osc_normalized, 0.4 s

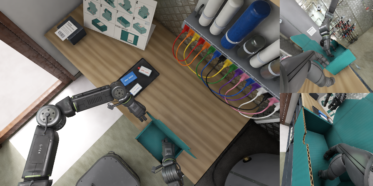R 537 -25 16, 5 0 -100, 72 69 4, 38, tips 12 14 104, 20 64 105, 6 64 105, -8 34 55, -18 33 50. L 555 184 112, 1 -25 -97, -5 97 -25, 38, tips 13 -13 104, 20 -63 105, 5 -64 105, -8 -34 56, -18 -33 50. Base. Camera 492 118 1059, 16 15 -98, 70 -72 0

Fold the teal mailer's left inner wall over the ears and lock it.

[0.000, 0.000, 0.000, 0.000, 0.000, 0.000, 0.08, 0.000, 0.007, 0.000, 0.000, 0.000, 0.000, 0.000, 0.000, 0.000, 0.000, 0.000, 0.000, 0.000, 0.000, 0.000, 0.134, 0.055, -0.026, -0.078, 0.001, 0.015, 0.40, 0.000, -0.029, 0.000, 0.000, 0.039, 0.000, 0.000, 0.040, 0.000, 0.000, 0.000, 0.000, 0.000, 0.000, 0.000, 0.000, 0.000, 0.000]
